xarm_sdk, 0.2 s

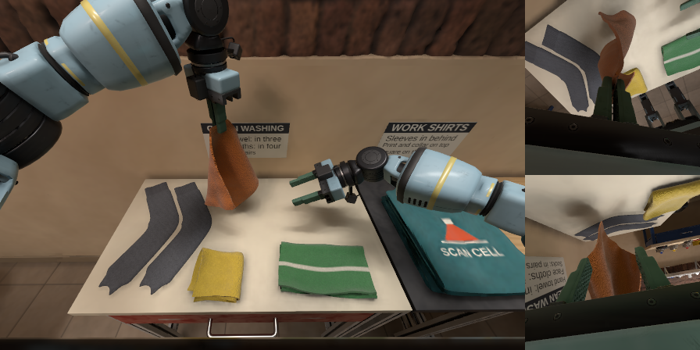R 518 -95 977, 0 87 -49, -100 -1 -1, 59. L 545 97 1175, 1 0 -100, -67 -74 -1, 4. Base. Head 0 44. Camera 139 0 1411, 72 0 -69, 0 -100 0
right.set_servo_cartesian([518.4, -95.3, 976.9, -179.1, 60.4, -88.7])
right.set_gripper_position(458)
left.set_servo_cartesian([544.5, 97.5, 1174.6, -179.6, -0.2, -42.0])
left.set_gripper_position(33)
base.move(0.0, 0.0, 0.0)
head.move(0.0, 43.9)

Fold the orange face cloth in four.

left.set_servo_cartesian([544.6, 97.4, 1175.0, -179.6, -0.2, -42.1])
left.set_gripper_position(25)
base.move(0.0, 0.1, 0.0)
